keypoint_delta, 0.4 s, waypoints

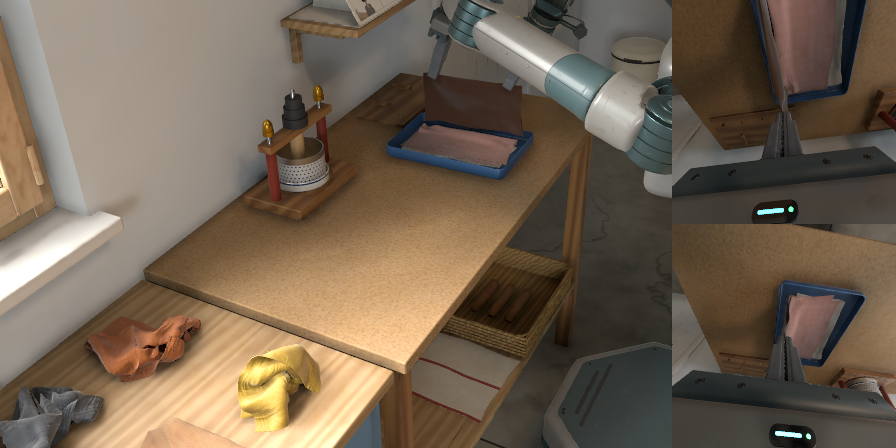R 356 828 1865, -34 91 22, -53 1 -85, 2. L 186 831 1968, -26 95 17, -53 0 -85, 2. Base. Camera 990, -4 54 84, 100 7 0

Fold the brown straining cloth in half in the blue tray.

R502500501497500497502500505 L500501501503499505498499497 B500500500
